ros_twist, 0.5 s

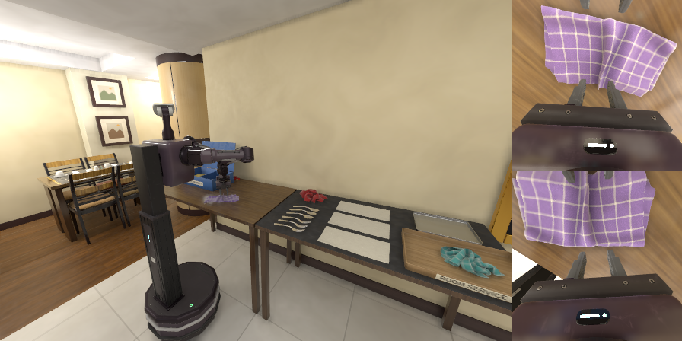R 391 -115 68, 8 8 -99, 69 -72 0, 40. L 482 -28 69, -8 -8 -99, -69 72 0, 40. Base. Camera -658 -1126 656, 80 54 -26, 55 -83 -3

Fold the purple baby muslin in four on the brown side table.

right_twist: {linear: {x: 0.002, y: -0.034, z: -0.001}, angular: {x: -0.04, y: 0.02, z: 0.47}}
right_gripper: {position: 0.040}
left_twist: {linear: {x: -0.030, y: 0.029, z: -0.002}, angular: {x: 0.02, y: -0.02, z: 0.48}}
left_gripper: {position: 0.040}
cmd_vel: {linear: {x: 0.000, y: 0.000}, angular: {z: 0.000}}
